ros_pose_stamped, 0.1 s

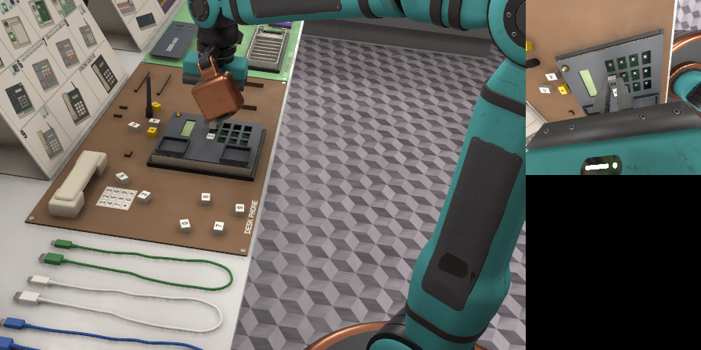R 551 -143 55, 0 0 -100, -94 -33 0, 13. Camera 49 745 635, 33 -75 -57, -89 -45 8
pose: {position: {x: 0.5508, y: -0.1430, z: 0.0549}, orientation: {x: 0.815, y: -0.579, z: 0.000, w: 0.002}}
gripper: {position: 0.0128}

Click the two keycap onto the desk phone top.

pose: {position: {x: 0.5507, y: -0.1416, z: 0.0508}, orientation: {x: 0.815, y: -0.579, z: 0.000, w: 0.002}}
gripper: {position: 0.0000}
